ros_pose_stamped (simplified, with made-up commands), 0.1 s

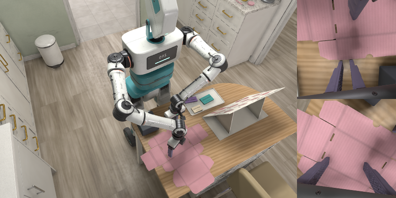R 515 -118 15, 6 2 -100, -33 94 0, 102. L 363 -33 12, 0 2 -100, 4 -100 -2, 20. Base. Camera 834 -520 1183, -50 31 -81, 52 85 1
right_pose: {position: {x: 0.5149, y: -0.1184, z: 0.0152}, orientation: {x: -0.169, y: 0.985, z: 0.004, w: 0.029}}
right_gripper: {position: 0.1023}
left_pose: {position: {x: 0.3630, y: -0.0326, z: 0.0123}, orientation: {x: -1.000, y: -0.019, z: -0.001, w: 0.008}}
left_gripper: {position: 0.0196}
base: {forward: 0.0000, left: 0.0000, turn_left: 0.000}

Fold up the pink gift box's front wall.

right_pose: {position: {x: 0.5123, y: -0.1223, z: -0.0028}, orientation: {x: -0.168, y: 0.985, z: -0.008, w: 0.027}}
right_gripper: {position: 0.1032}
left_pose: {position: {x: 0.3723, y: -0.0341, z: 0.0103}, orientation: {x: -1.000, y: -0.019, z: 0.002, w: 0.004}}
left_gripper: {position: 0.0200}
base: {forward: -0.0001, left: 0.0000, turn_left: 0.000}
